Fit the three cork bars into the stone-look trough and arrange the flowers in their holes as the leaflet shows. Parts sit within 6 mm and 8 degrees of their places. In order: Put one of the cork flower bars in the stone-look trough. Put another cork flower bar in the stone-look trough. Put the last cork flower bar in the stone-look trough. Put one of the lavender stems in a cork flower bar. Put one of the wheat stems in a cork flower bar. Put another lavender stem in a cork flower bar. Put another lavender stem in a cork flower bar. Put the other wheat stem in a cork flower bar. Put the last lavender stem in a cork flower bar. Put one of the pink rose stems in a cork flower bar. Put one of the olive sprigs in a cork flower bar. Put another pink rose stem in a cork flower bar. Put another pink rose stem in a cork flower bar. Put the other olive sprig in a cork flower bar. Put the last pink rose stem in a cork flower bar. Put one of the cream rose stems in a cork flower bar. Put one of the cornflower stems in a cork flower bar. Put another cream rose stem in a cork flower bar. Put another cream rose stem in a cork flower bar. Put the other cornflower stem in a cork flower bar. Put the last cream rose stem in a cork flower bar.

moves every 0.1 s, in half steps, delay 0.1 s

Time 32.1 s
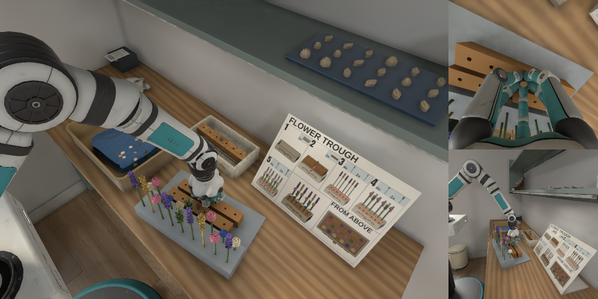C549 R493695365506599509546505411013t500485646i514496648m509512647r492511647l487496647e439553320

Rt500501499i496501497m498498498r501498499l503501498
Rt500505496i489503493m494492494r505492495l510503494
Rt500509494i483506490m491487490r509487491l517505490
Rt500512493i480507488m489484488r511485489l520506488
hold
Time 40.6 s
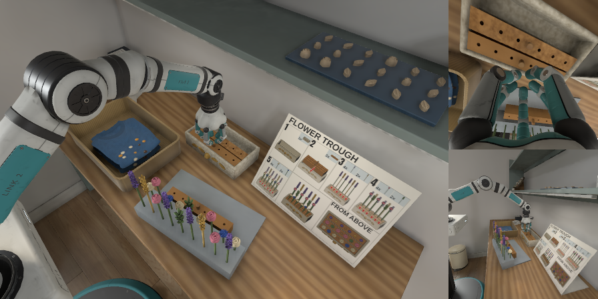C549 R493679416504600504528503404022t500481646i519494647m511515646r489516646l481494646e436569341

R487470395484518510500
R485474395482518510500
R485478395480518509500l500500501
R485482393480518509500
R485488391480518511500
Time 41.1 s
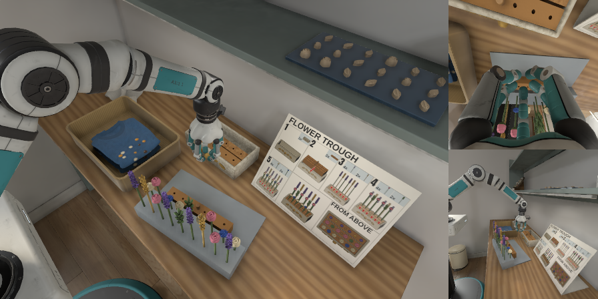C549 R489671388495599489512490401023t500481646i519494647m512515646r489516646l481494646e434556330

R485494393478516511500
R486504403480514509500
R488516417482512510500
R492528444487508506500
R496534473493504503500
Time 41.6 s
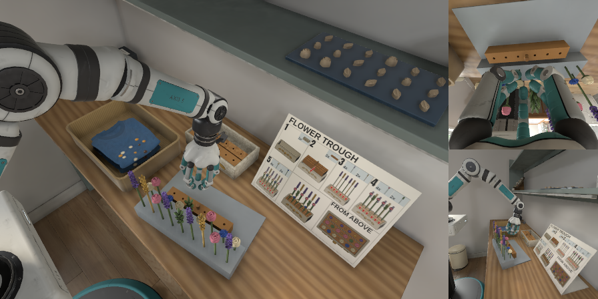C549 R484671361483595474499474404023t500481646i519494647m512515646r489516646l481494647e435550322

R497534490
R501532496
R500518498
hold
R498498498
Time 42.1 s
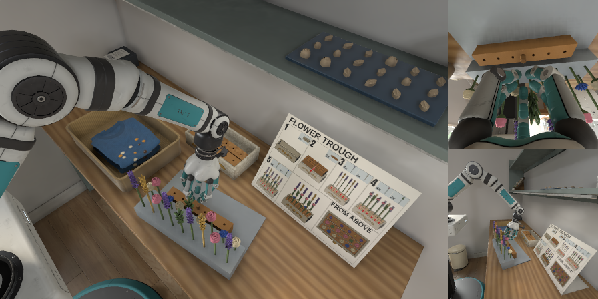C549 R484679358481594471498471404023t500481646i519494647m512515646r489516646l481494647e438554324

hold
hold
hold
R500508498t500497500i501500500m501502500r499501501l498499500
R500518498
R500530498t500498500r499501500
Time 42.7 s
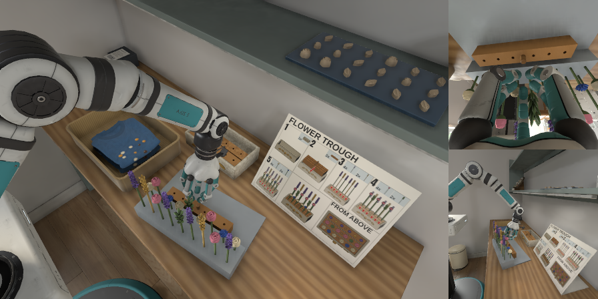C549 R484680358481594472498471404023t500480646i519494647m512516646r489516646l481494647e438554324

R500538498500498500500i501500500
R500540498
R500538498
R501532496500500498500
R501526496
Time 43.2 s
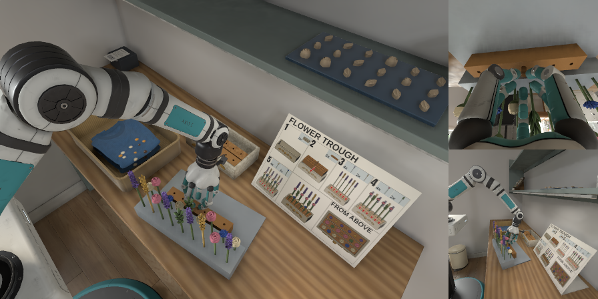C549 R484691358481594471499470405027t500478646i520494647m513517646r488517646l479493647e442561328

R498518498
R500510500
R500504498
hold
hold
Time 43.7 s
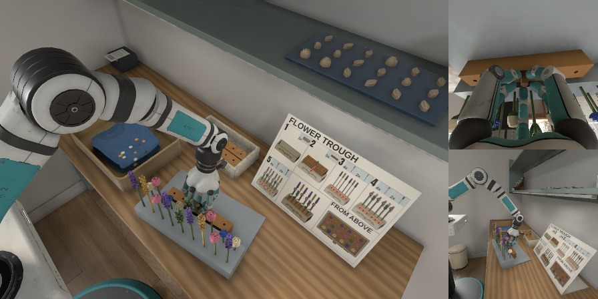C549 R484695358482594471498470404025t500480645i520494646m513517646r488517646l479493647e443562329

Rt500497501i500499500
Rt500499501i499500500m499499500r501499500l502501499
Rt500502501i496501500m497496500r502496500l506502499
Rl505502500
Rt500503501i496501500m497496500r503496500l504501500
Rt500503501i495501500m500499500r503496500l505501500
Rt500503501r500500499l505502500
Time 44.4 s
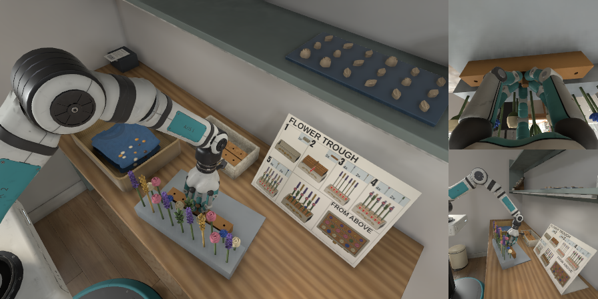C549 R484695358482594471498471404018t500485646i516495646m511514647r489514647l484495647e443562329

Rt500504500i495501500m500500499r500501499l505502500
Rt500504501i495502500l505502500
Rt500504500i499500500l506502500
Rt500505500l502500499
Rt500506500
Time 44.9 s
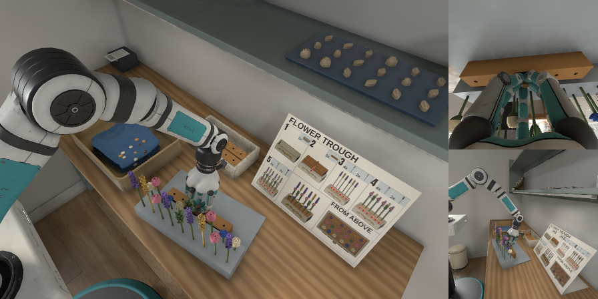C549 R484695358482594471498470404016t500490647i513497647m511515647r489515647l489498648e443562329

Rt500503499i495501498m498498499r502497499l507501497
Rt500506495i488503494m493492495r506491495l514503493
Rt500511491i482504489m489486490r510486490l520504488
Rt500513491i481505488m488485489r511485489l522505486
Rt500508495i487503492m492490494r508491494l516503491
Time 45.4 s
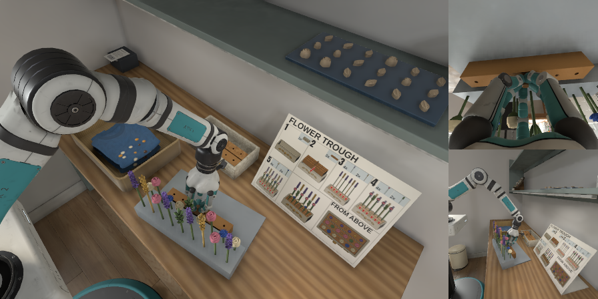C549 R484695358482594471498470404011t500493646i511498646m511513646r490513646l491499647e443562329

hold
hold
R500480498
R500462498
R500452498m491491493l516502490
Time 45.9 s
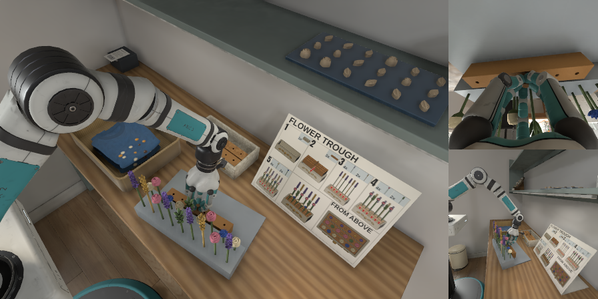C549 R484691358482594471498470404012t500493646i511498646m511513646r490513646l491499647e442560327

R500452498i486503492m491490493l517503490
R500452500t500510494i484504490m490489491r509489492l519503488
R502454502502498498500t500511493i482504489m488487490r510488491l521504487
R507460511505490497500i482504488r510487491l522504486
R512466518508480497500r510488491
